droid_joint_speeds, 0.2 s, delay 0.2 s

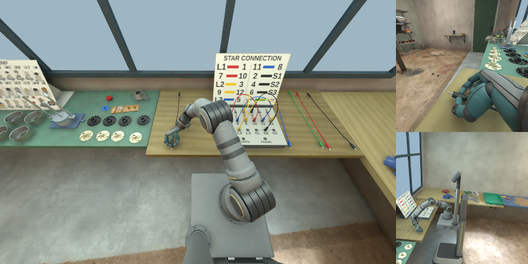R joints -26 56 -1 83 -125 -77 99, 336 303 11, -72 -1 -70, -1 100 0, 3, tips 15 26 91, 16 45 92, 6 37 54. Torso joints 526. Base. Head 0 57. Camera 10 159 664, 54 0 -84, 0 -100 0

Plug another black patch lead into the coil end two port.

[0.15, -0.57, 0.12, 0.70, 0.56, 0.25, 0.08, 1.00, 0.000, 0.000, 0.000, 0.000, 0.000, 0.000, 0.000, 0.000, 0.000, 0.000, 0.000, 0.000, 0.00, 0.00, 0.00]
